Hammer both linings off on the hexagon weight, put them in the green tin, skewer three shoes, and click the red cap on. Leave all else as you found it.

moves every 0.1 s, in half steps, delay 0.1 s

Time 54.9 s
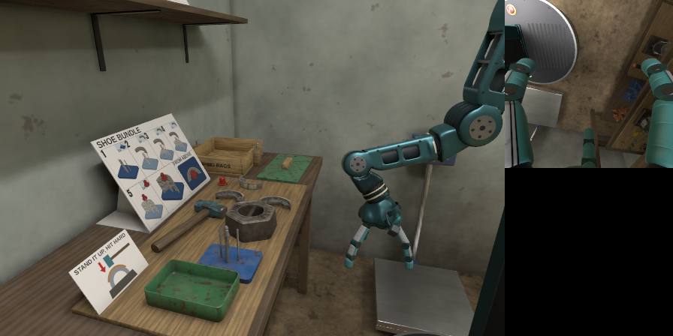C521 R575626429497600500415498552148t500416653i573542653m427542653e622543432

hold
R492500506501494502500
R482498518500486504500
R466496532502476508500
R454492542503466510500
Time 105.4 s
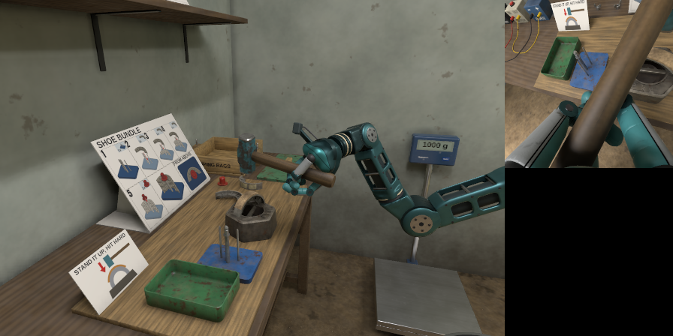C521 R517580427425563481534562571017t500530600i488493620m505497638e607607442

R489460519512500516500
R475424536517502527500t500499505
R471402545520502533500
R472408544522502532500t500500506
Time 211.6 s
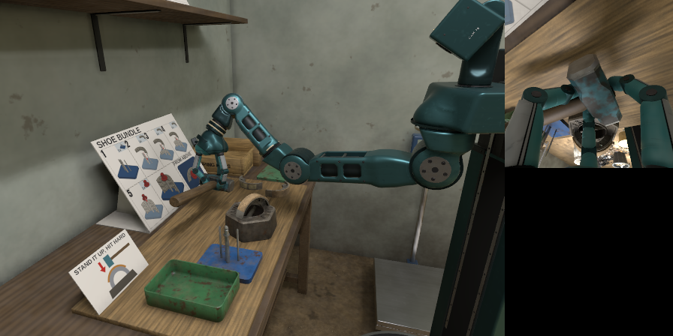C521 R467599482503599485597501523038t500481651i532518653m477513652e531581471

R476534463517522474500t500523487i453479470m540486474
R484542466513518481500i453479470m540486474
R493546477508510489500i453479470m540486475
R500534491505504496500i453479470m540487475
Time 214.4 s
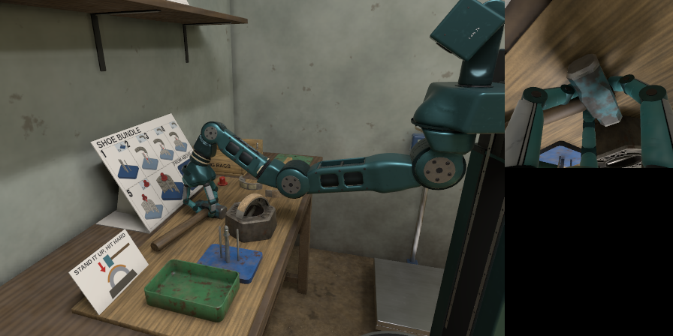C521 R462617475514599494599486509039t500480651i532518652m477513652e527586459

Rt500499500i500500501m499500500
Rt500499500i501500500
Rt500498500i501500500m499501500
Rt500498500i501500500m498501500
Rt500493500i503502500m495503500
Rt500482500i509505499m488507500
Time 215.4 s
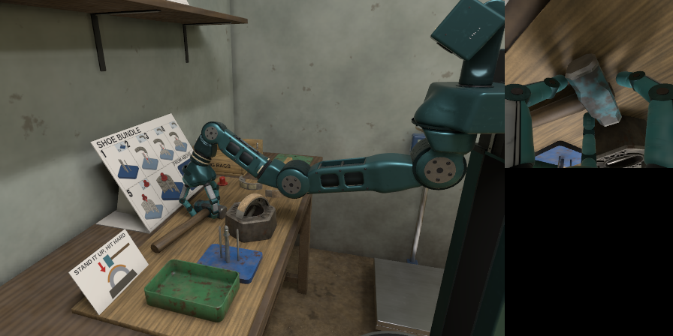C521 R462617475514599494599486508076t500457652i544525652m461523652e527586459

Ri496498500
Ri496498500
Ri496498500
hold
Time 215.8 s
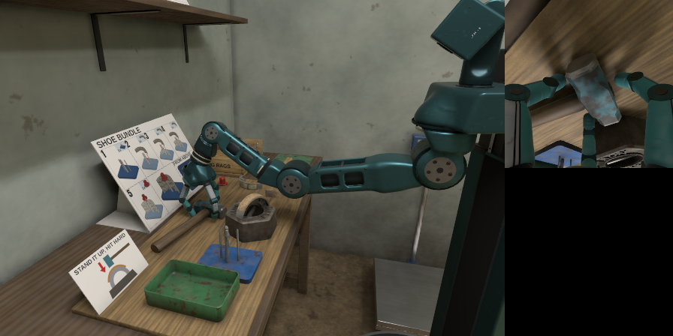C521 R462617475514599494599486508074t500456652i541523652m461523652e527586459

Rm501500500
Rt500498500
hold
hold
Rt500498501
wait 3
R500500500
R500494500e501494502
R500484500t500498500e500484500
R500474500t500500499e500474500
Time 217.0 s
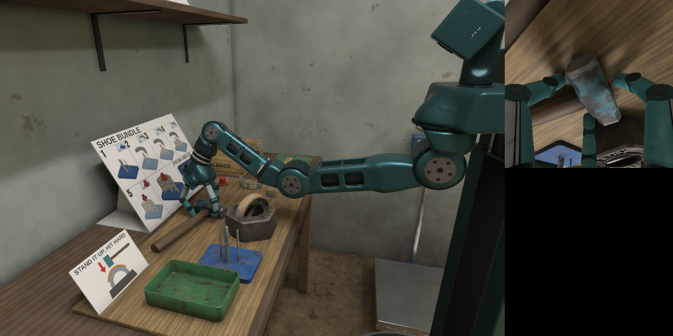C521 R462617475514599493599486508073t500455653i539522652m461522652e527586459

R500466500e502466499
R500460500t500501500e500460500
R500452500t500501500e500456500
R500454500e500458500
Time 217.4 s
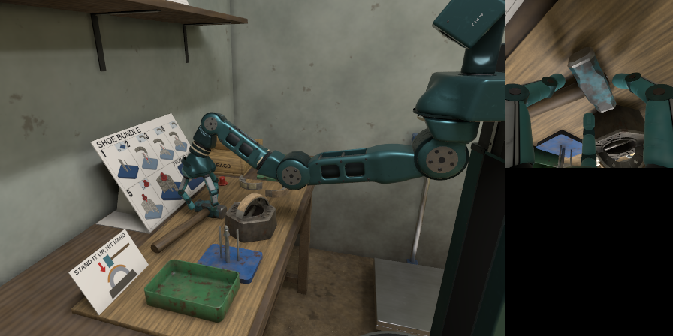C521 R462610475514599494599486509073t500455652i539522652m461522652e527579459

R500458500e500462500
R500464500e500466500
R500468500e502468499
R500464500e502464499
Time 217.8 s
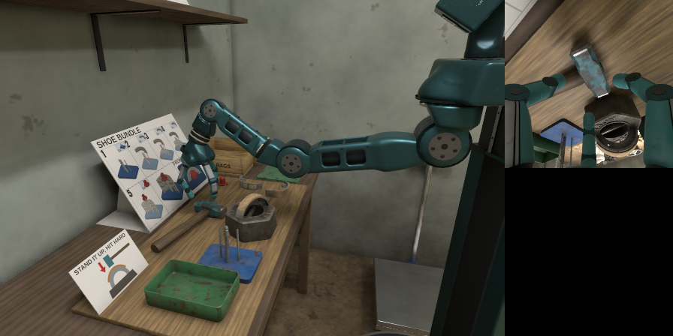C521 R462601475514599494599486509073t500456652i539522652m461522652e527570459

R500462500e500462500
R500462500e500464500
R500466500e502466499
R500462500e500462500
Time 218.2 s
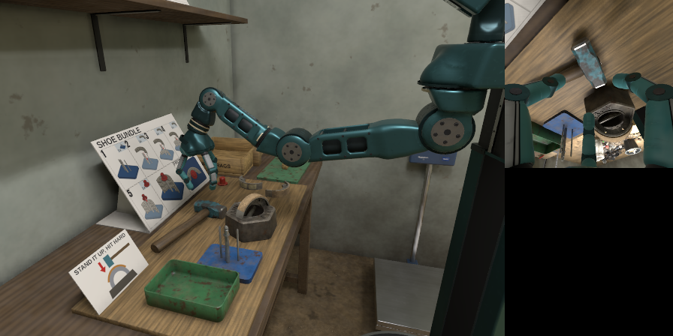C521 R462593475514599494599486509073t500456652i539522652m461522652e527563459

R500464500e500464500
R500466500e502466499
R500462500e500462500
R500462500e501462502
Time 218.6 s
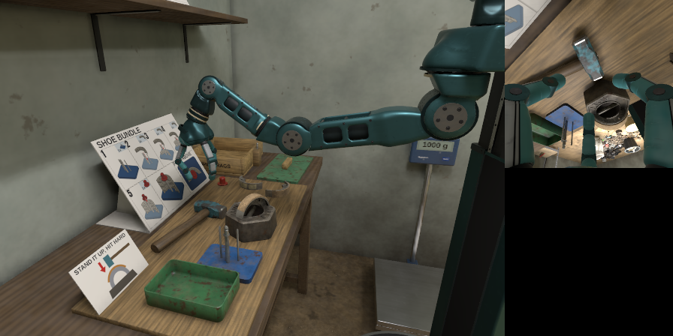C521 R462585475514599494599486508073t500456652i539522652m461522652e527555459

R500462500e502462499
R500460500e500460500
R500462500e501462502
R502464499e500464500
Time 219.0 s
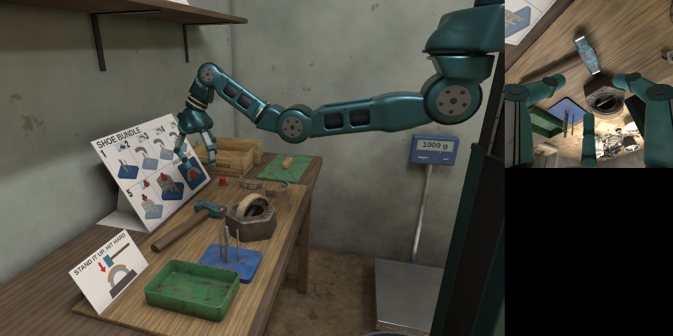C521 R462577475514599494599486509073t500456652i539522652m461522652e527546459

R500460500e501460502
R500458500e500460500
R500462500e500464500
R500468500e500468500
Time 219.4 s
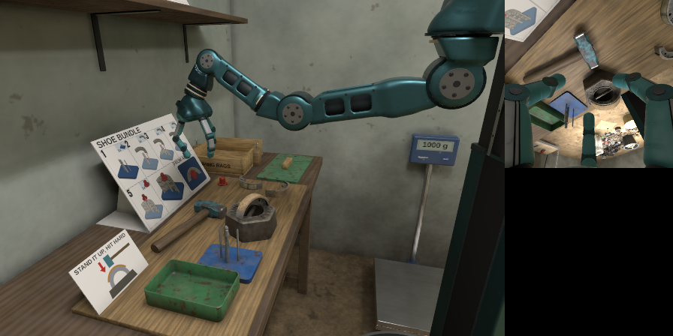C521 R462568475514599494599486509073t500456652i539522652m461522652e527538459

R500468500e500468500
R500466500e502466499
R500460500e501460502
R500460500e502460499
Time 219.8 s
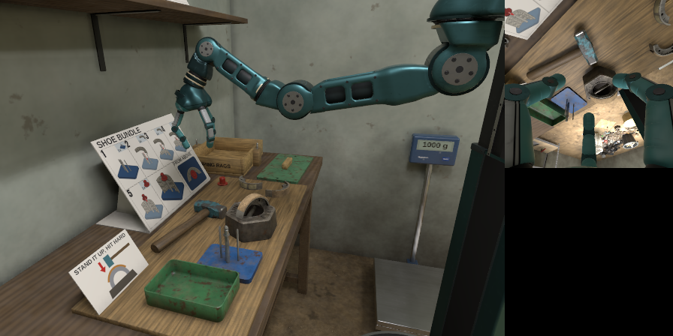C521 R462561475514599494599486509073t500456652i539522652m461522652e527531459

R500460500e500460500
R500462500e500462500
R500462500e500464500
R499464498e500466500
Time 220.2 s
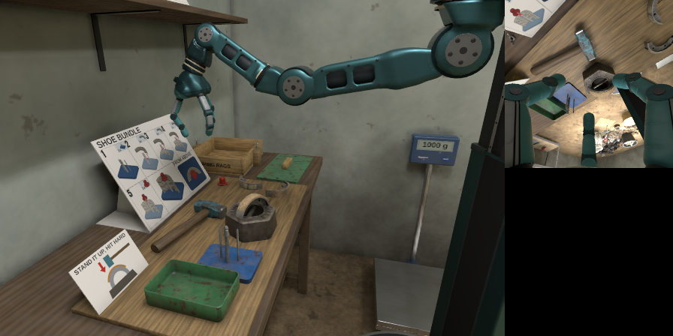C521 R462554475514599494599486509073t500456652i539522652m461522652e527522459

R499468498e502468499
R500472500e502470499
R500478500e504474498
R502488499
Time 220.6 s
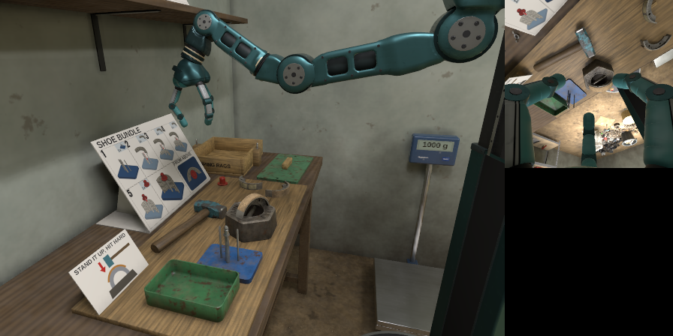C521 R462546475514599494599486509073t500456652i539522652m461522652e527515459

hold
hold
hold
hold
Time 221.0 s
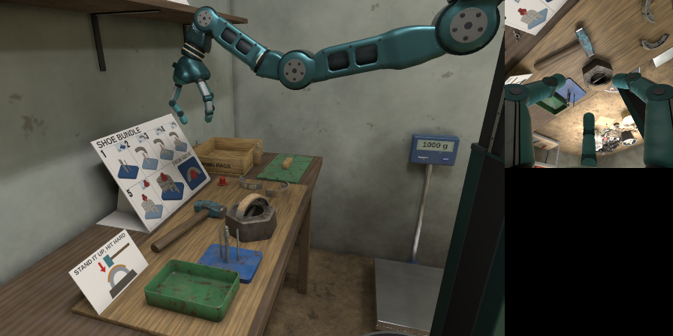C521 R462545474514599494599486509073t500456652i539522652m461522652e527514459

R500502500504492498500t500501500i499499500m501499500
R501508497507482497500t500502500i497498500m503498500
R500514496512474492500t500509499i489494498m511494498
R502520495515468490500t500503500i497498500m503498500
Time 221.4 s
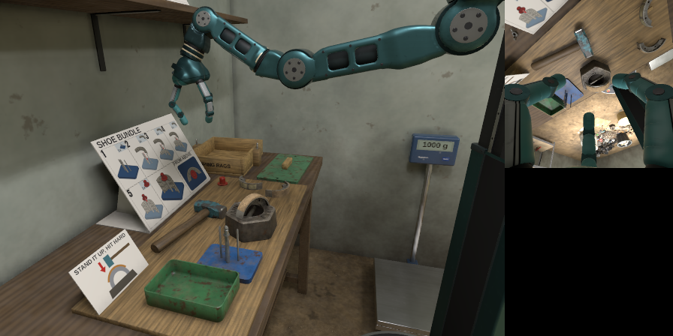C521 R463545475516599497598485514071t500456652i538522652m462522652e527513458

R502520495515464490500t500499500i502501500m498501500
R502520495517462490500m495503501
R500520496516462488500
R500520496516462488500
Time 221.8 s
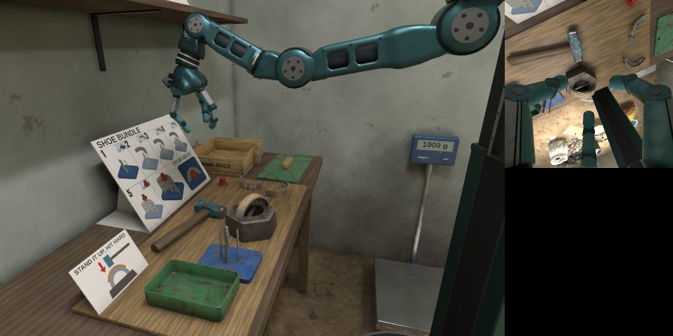C521 R463550474522597513590475536066t500459652i536521652m465520652e526512455

R502520495515462490500
R502522495515462490500
R500524496516464488500
R500522496516464488500
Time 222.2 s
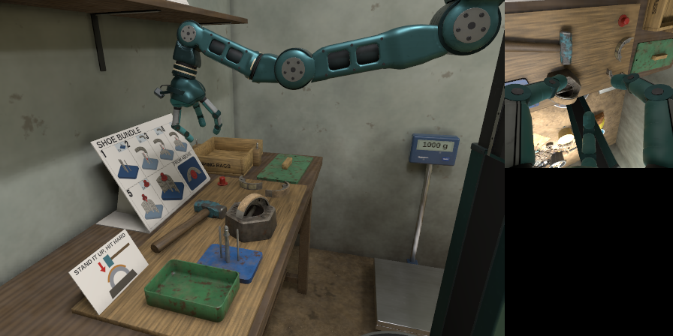C521 R463554474524592531574462556068t500458652i537521652m463521652e524513450

R501522497516464488500
R500522496516464488500
R500524496516462488500
R500522496514462489500
